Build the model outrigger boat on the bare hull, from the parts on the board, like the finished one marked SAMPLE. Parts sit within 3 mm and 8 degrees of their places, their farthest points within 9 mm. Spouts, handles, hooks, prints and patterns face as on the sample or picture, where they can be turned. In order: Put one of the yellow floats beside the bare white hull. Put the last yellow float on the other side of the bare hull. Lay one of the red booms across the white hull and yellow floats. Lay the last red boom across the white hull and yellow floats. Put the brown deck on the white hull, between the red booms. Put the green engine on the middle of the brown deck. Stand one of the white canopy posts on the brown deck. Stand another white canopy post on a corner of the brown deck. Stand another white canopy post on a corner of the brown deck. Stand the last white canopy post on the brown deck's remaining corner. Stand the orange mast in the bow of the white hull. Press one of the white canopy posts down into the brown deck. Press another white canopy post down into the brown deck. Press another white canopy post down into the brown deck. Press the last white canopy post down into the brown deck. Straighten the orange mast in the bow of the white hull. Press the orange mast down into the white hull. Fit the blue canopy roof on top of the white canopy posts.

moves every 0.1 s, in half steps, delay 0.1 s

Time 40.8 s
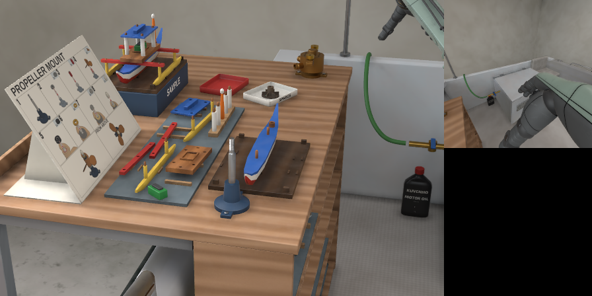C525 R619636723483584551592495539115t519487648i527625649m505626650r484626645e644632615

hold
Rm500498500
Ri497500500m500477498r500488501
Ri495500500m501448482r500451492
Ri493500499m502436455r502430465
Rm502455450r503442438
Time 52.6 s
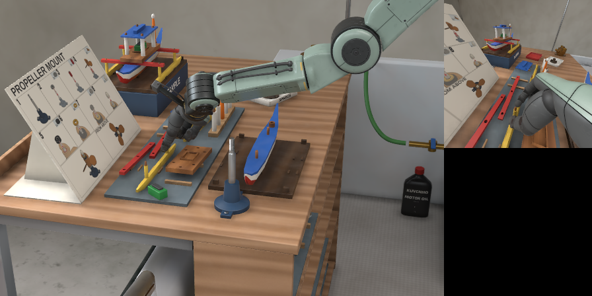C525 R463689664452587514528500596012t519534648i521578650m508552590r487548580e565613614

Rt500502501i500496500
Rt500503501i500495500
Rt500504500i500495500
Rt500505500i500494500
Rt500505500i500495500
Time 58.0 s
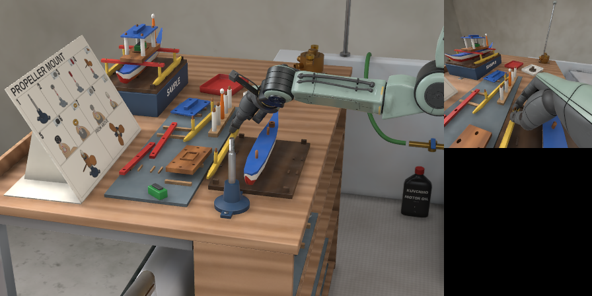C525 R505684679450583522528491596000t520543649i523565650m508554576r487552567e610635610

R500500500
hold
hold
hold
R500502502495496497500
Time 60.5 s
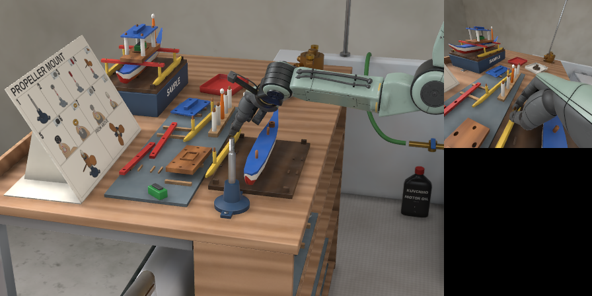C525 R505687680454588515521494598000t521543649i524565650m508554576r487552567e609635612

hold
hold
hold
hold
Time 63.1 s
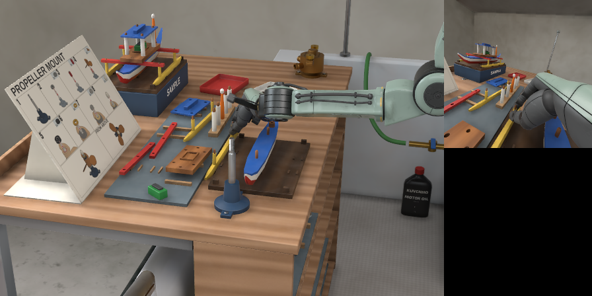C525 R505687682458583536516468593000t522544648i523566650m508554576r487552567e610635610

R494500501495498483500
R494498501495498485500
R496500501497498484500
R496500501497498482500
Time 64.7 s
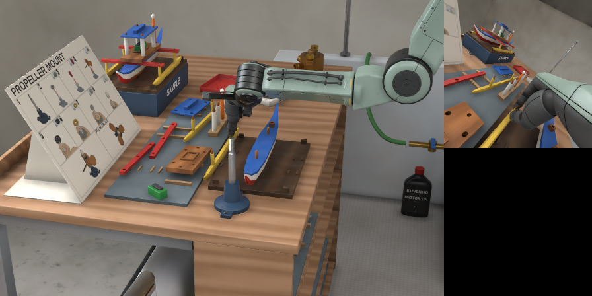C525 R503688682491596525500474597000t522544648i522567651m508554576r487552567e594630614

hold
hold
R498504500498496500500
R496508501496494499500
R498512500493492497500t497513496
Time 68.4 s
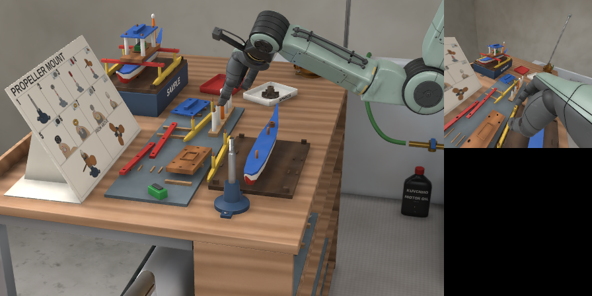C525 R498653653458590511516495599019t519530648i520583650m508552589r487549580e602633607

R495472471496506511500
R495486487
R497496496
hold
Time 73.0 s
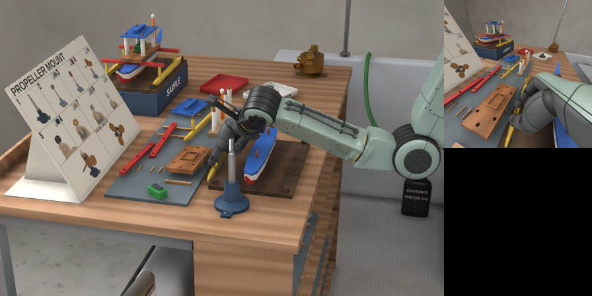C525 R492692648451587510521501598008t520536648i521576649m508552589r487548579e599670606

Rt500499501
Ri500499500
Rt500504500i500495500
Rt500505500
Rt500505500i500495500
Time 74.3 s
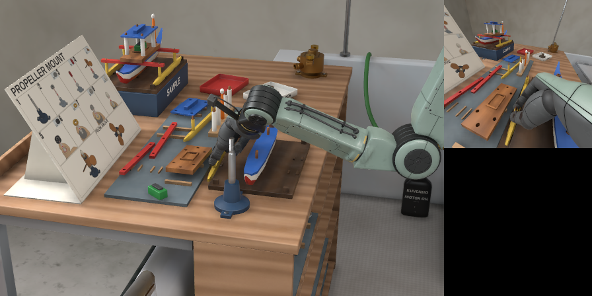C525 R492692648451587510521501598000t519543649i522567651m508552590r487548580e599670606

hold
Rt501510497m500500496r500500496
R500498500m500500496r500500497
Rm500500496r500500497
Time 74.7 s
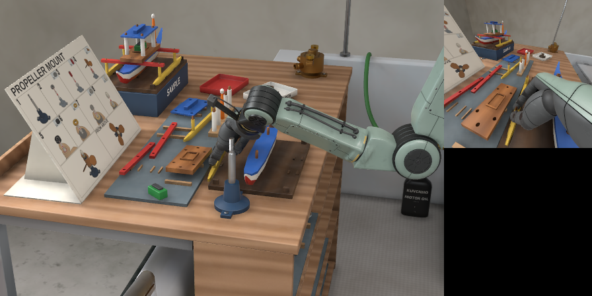C525 R492692648451587510521501598000t520544648i522566650m508552584r487548575e600670606

Rm500500496r500501497
hold
Rm500500496r500501497
hold
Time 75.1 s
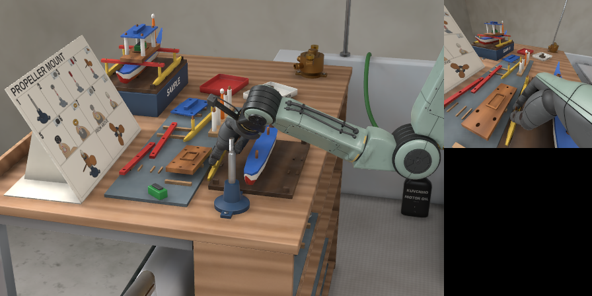C525 R492692648451587510521501598000t520544648i522566650m508552580r487549571e599670606

Rm500501497r500501497
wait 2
Rt501505499i501495499
Rt499500500i500499500m500499501r500500501
Rt500499500i500501500
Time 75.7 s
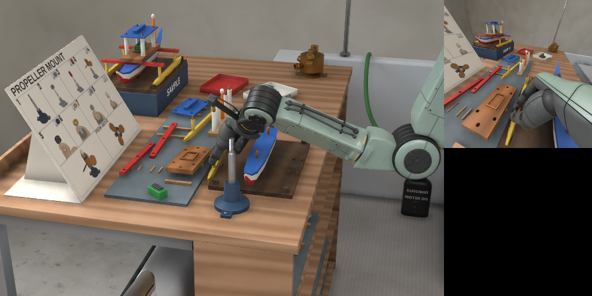C525 R492692648451587510521501598000t520543649i522567651m508553577r487550568e599670606

hold
Rt500499500
Ri500501500
Rt500495499i499505499r500499501
Rt500492500i498510500m500501504r500498505
Rm500500505r500499507
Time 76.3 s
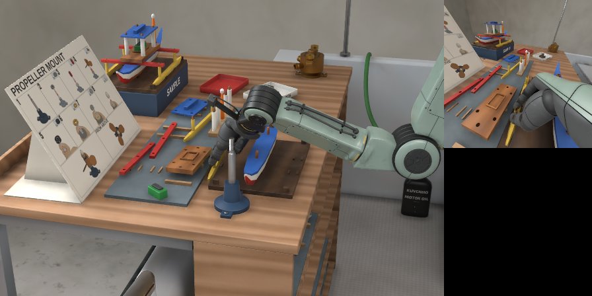C525 R492692648451587510521501598003t519539648i522571650m508552578r487550570e599670606

Rt500497500i499505500m500498506r500499507
Rm500500507r500500505
Rr500500503
Rm500502504r500500502
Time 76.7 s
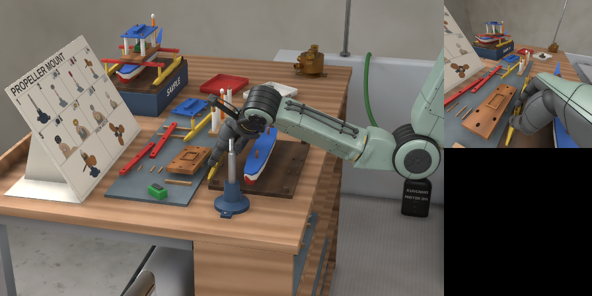C525 R492692648451587510521501598011t519535648i521578650m508551586r487548578e599670606

hold
Rm500500502
hold
R502500500
R506502499
hold
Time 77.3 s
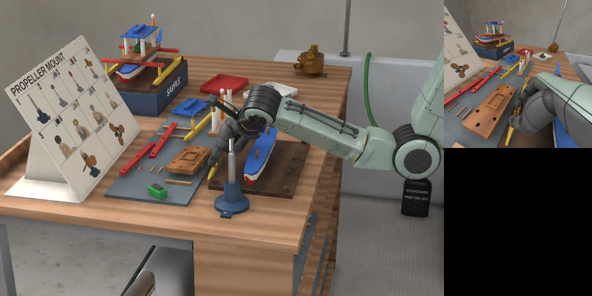C525 R492692648451587510521501598011t519535648i521578650m508552589r487548579e600670606

hold
R498500500
hold
hold
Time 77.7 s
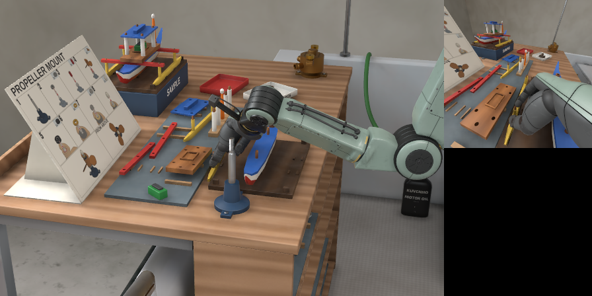C525 R493692647451587510521501598011t519535648i521578650m508552589r487548579e600670606

hold
Rt500502500i500497500
Rt500504500i500495500
R500498500
Rt500503500i501495500
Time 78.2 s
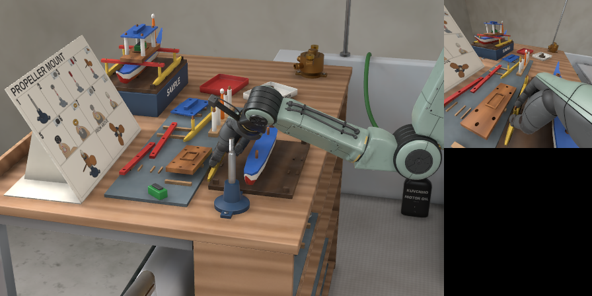C525 R493692648451587510521501598007t519538648i521575650m508552590r487548579e600670606

Rt500503500i501495500
Ri501495500
Rt500503500i500495500
Rt500503500i500495500
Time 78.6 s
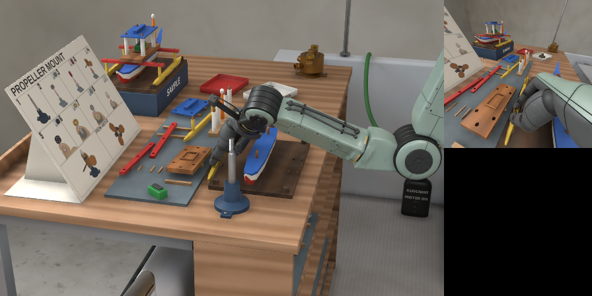C525 R493692648451587510521501598001t520541648i522569650m508552590r487548579e600670606

Rt500503500i501495500
Rt500501500i501497499
Rt500505498i501494497m500500498r500500498
Rt501509497i501491496m500499496r500500496
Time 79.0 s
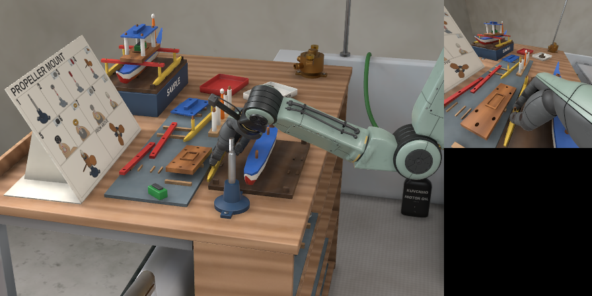C525 R493692648451587510521501598000t520541649i522566651m508552590r487548579e600670606

hold
Rm500500496r500500496
Rm500500496r500500497
Rm500500496r500500497
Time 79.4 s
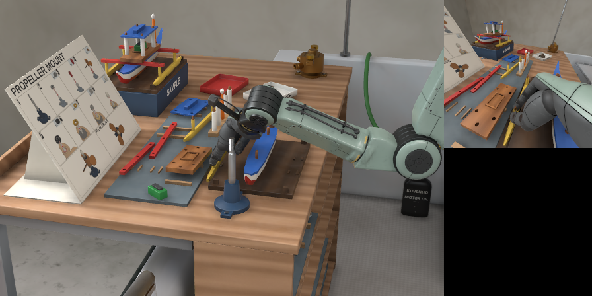C525 R493692648451587510521501598000t520542648i522566650m508552584r487549574e600670606

Rm500500496r500501497
hold
Rm500500496r500501497
hold
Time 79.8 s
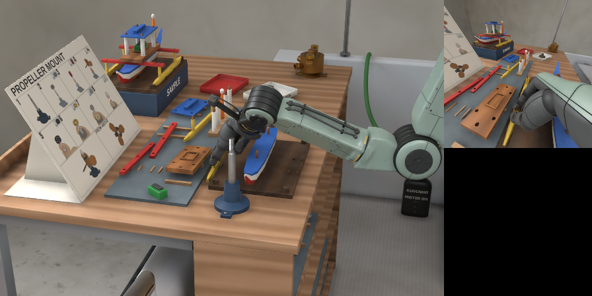C525 R493692648451587510521501598000t520542648i522566650m508552580r487549571e600670606

Rm500501497r500501497
hold
hold
R502478498t501513496i502488496m500501499r500501500
R504458497500502500500t501514496i502487495
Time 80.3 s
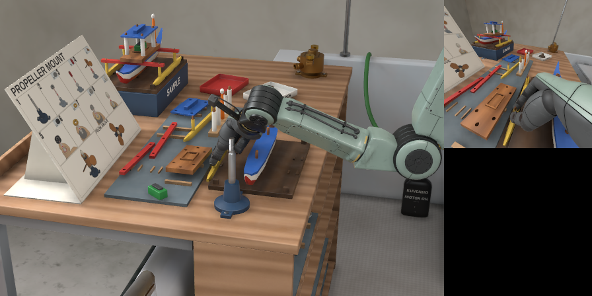C525 R493692648451587510521501598000t520542648i522566650m508553577r487551568e600670606

R516454487502512500500i502486495
R526462477504520499500t502513496
R523484480502516500500
R512506490502510500500
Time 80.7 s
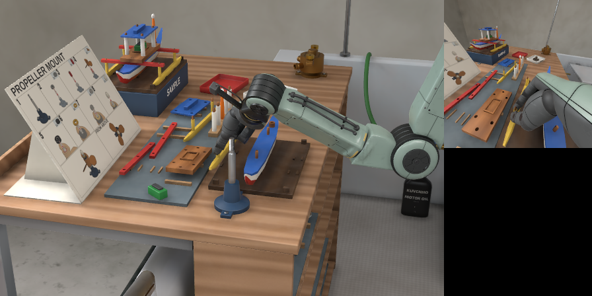C525 R496683645452586515528499596000t520543648i522566650m508554576r487551568e598669604

R506514497
R502510500
R500504500
hold
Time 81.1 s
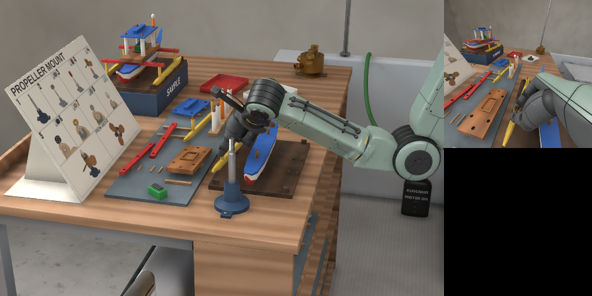C525 R498685644453586518533498594000t520543648i522566650m508554576r487551568e598669603

hold
R500500500
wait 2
R498498500497496496500
R498496500495492493500
R498494502494488491500
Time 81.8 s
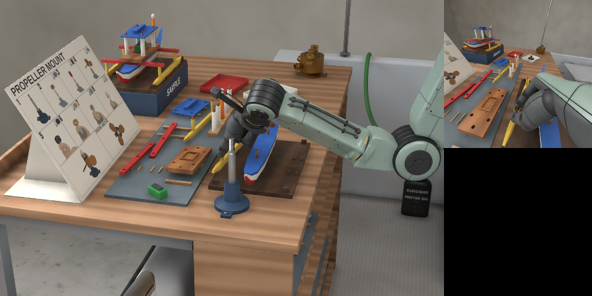C525 R498685643454587517532499595000t520543648i522566650m508554576r487551568e598669604

R498496502494488489500
R498498502494490491500
R498498500495492493500
R498498500
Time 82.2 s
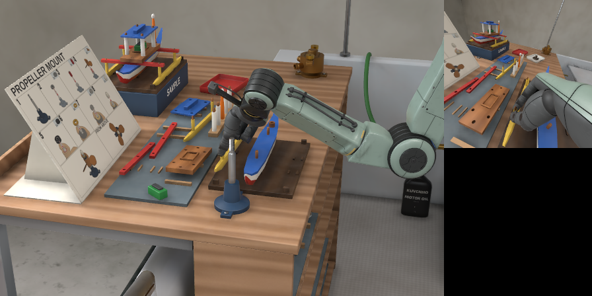C525 R497684644459591509524501597000t520543648i522566650m508554576r487551568e596668605

R498498500500498498500
hold
hold
hold
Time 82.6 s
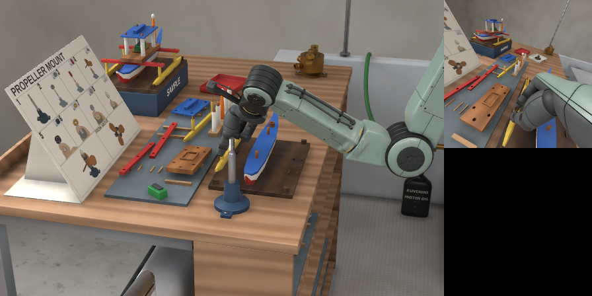C525 R497684643461592507521502598000t520543648i522566650m508554576r487551568e595668605

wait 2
R504502501505500505500
R508504501510498508500
R508508499507498507500
R502510498505500503500
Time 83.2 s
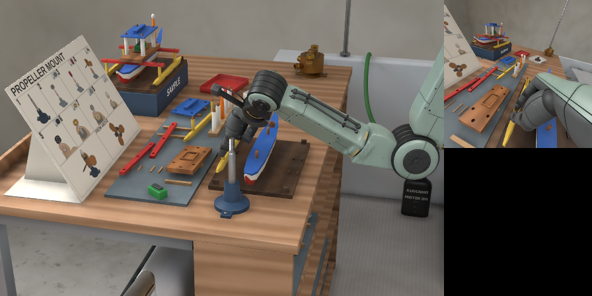C525 R498684644457590510520499598000t520543648i522566650m508554576r487551568e598669605

R500510498
R499508496
R499504496498500500500
R500502498496500501500
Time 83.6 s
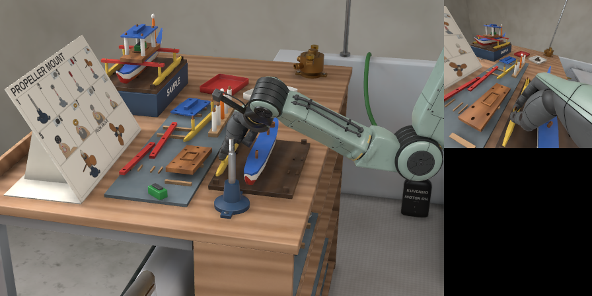C525 R498686643457589511521498598000t520543648i522566650m508554576r487551568e600670604

R500502502494500501500
R501504504494500501500
hold
R500502502498500500500
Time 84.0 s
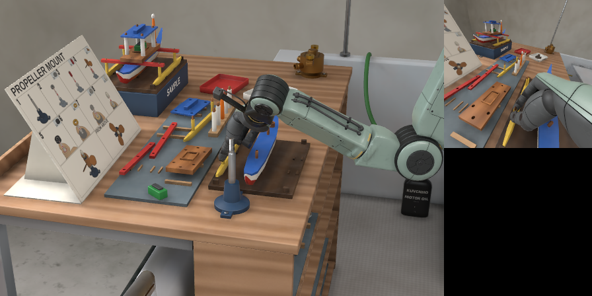C525 R498687643456589508521502598000t520543648i522566650m508554576r487551568e600670605

R500500502
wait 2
Rt501510497i502489496
Rt500503499i500496499
Rt500499500i500501500
hold
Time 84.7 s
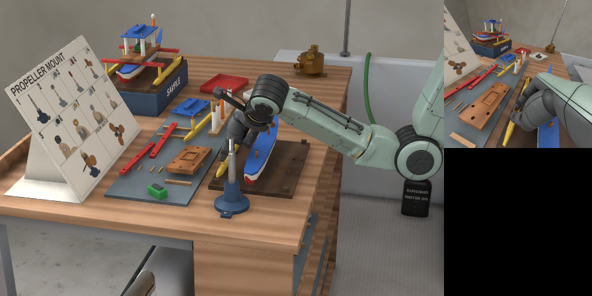C525 R498687643456589507521502598000t520542648i522566650m508554576r487551568e600670605

Ri500501500
Rt500499500
Rt500497500i499503500
Rt501492500i499509499m500499503r500499503
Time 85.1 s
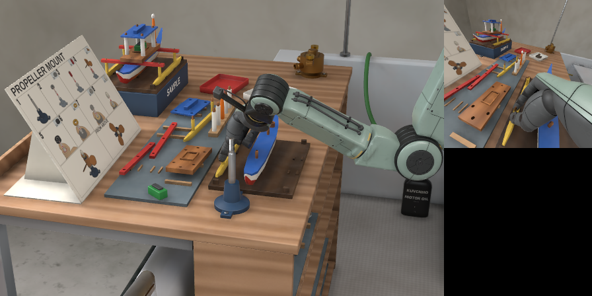C525 R498687643456589507521502598001t519541648i522568650m508554576r487551568e600670605

Rt500490500i498512499m500500505r500498507
Rt500490500i499512500m500499509r500497508
Rt499495500r500499507
Rm499501505r500499505
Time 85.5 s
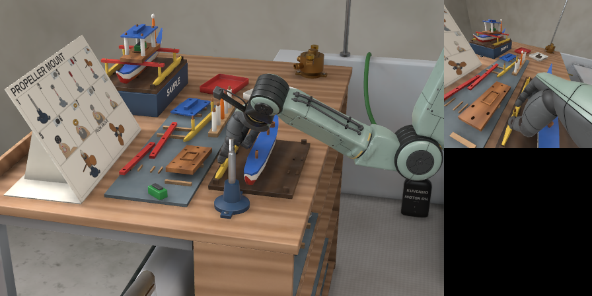C525 R498687643456589507521502598017t520530648i520581650m508553583r487549575e600670605

R502496500m499500503r500500503
R504478499m500500503
R508454499
R510428500500498498500m500500502
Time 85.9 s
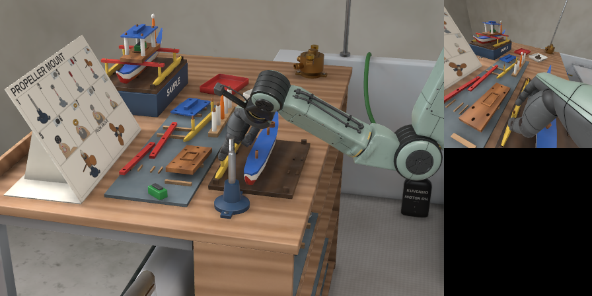C525 R499684643456589507521502598019t519529648i520583650m508553588r487548579e600670605

R510414500499494496500m500500502
R506434501498484490500
R499468504499472484500
R493494507498468480500
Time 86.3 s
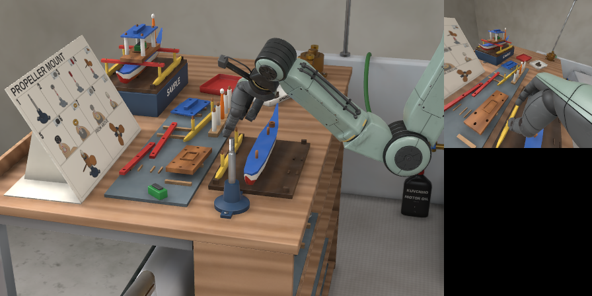C525 R501669643460592503512502599019t519529648i520583650m508552589r487548579e594668606

R491510506498470480500
R489518506499470482500
R489520504499468482500
R489518506498470480500
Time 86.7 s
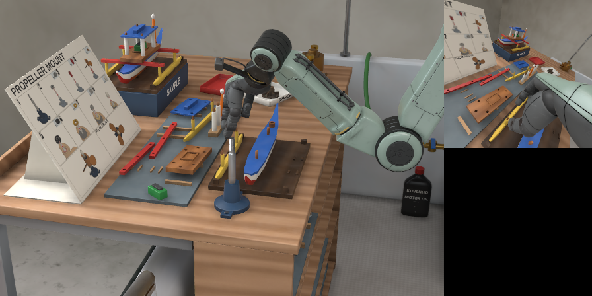C525 R499671644473596495491503600019t519529648i520583650m508553590r487548579e591666608

R489518506498470480500
R489518506499470482500
R491516506499468484500
R493514507497468484500
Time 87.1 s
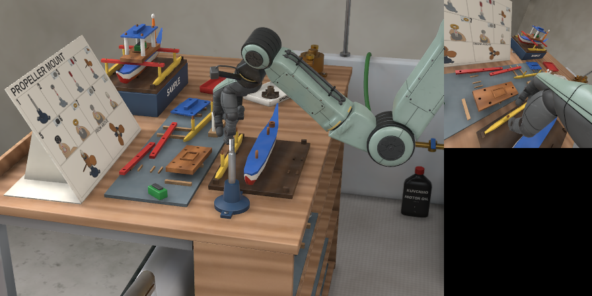C525 R497676645492599489466508594019t519529648i520583650m508553590r487548579e588665611

R494512511497466486500
R494510513498466488500
R494510513498466490500
R494508513498464490500
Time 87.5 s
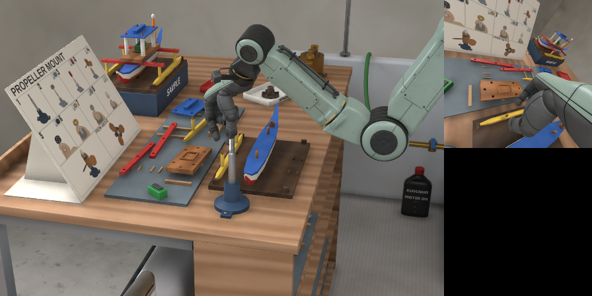C525 R497679647506599487444514581019t519529648i520583650m508553590r487548579e585663615

R496508513498464490500
R496510513498466490500
R496510513498466490500
R496508513499466492500
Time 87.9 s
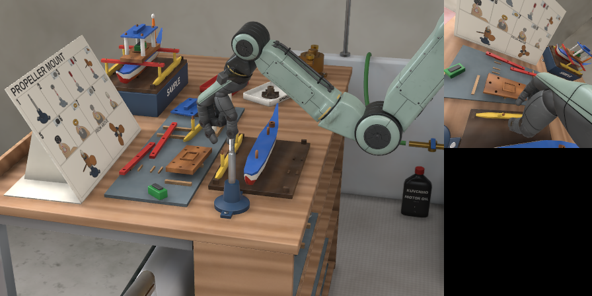C525 R496681650518598489425521563019t519529648i520583650m508553590r487548579e583661619

R497506515499464492500
R497506517499464494500
R495504519500464498500
R496502521500464500500
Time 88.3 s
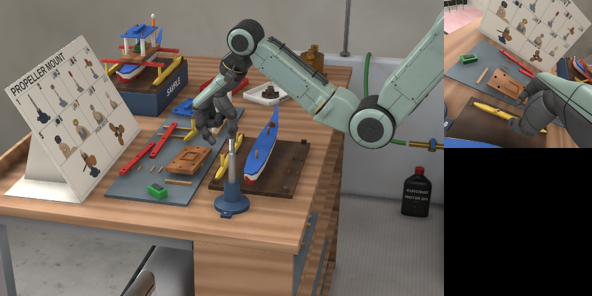C525 R496682654525597494412526540019t519529648i520583650m508553590r487548579e581659623

R498502523500464500500
R498502523500464500500
R496500523500464502500
R496500523500464502500
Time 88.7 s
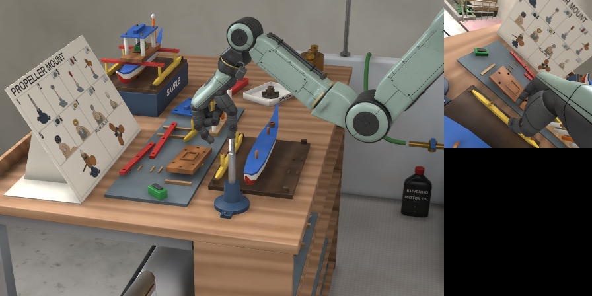C525 R495682659526596502404526514019t519529648i520583650m508553590r487548579e580658627

R498502523500464502500
R496500523501464504500
R495496525501464506500
R495496525501464508500
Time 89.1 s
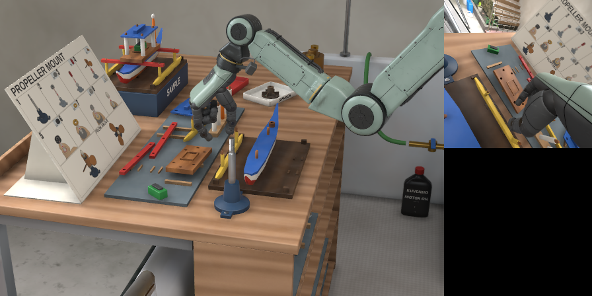C525 R494683665522597509404524486019t519529648i520583650m508553590r487548579e578655631

R497496527504464509500
R495494529504466511500
R493492530502466512500
R493492530502466512500
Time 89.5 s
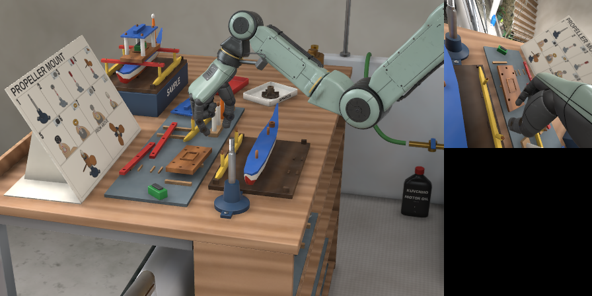C525 R492681671511598516410517461019t519529648i520583650m508553590r487548579e578653636

R495494529505466513500
R495492529505466513500
R495490529505468513500
R494488532505468517500
